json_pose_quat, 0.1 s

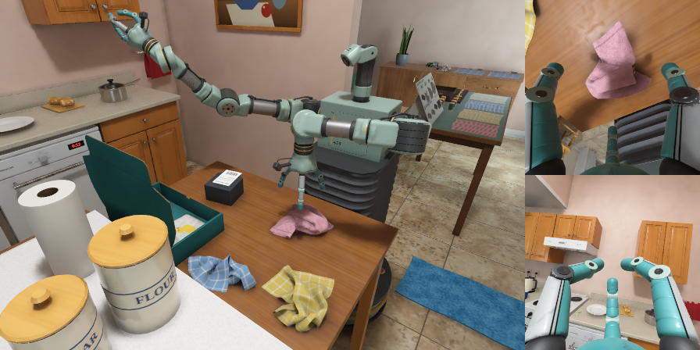R 558 -733 659, 19 -82 54, -88 -39 -28, 29, tips 0 -23 147, 20 11 147, -20 11 147. L 453 -4 150, 0 0 -100, 0 -100 0, 142, tips 0 82 147, 71 -41 147, -71 -41 147. Base. Camera 1211 426 710, -68 -54 -50, -61 79 -1
{"right": {"position": [0.558, -0.733, 0.659], "rotation": [0.420, 0.318, -0.356, 0.772], "gripper": 0.029, "thumb": [0.000, -0.023, 0.147], "index": [0.020, 0.011, 0.147], "middle": [-0.020, 0.011, 0.147]}, "left": {"position": [0.453, -0.004, 0.150], "rotation": [0.001, -1.000, 0.000, 0.001], "gripper": 0.142, "thumb": [0.000, 0.082, 0.147], "index": [0.071, -0.041, 0.147], "middle": [-0.071, -0.041, 0.147]}, "base": [0.000, 0.000, 0.000]}

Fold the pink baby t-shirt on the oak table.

{"right": {"position": [0.577, -0.712, 0.673], "rotation": [0.539, 0.324, -0.230, 0.743]}}
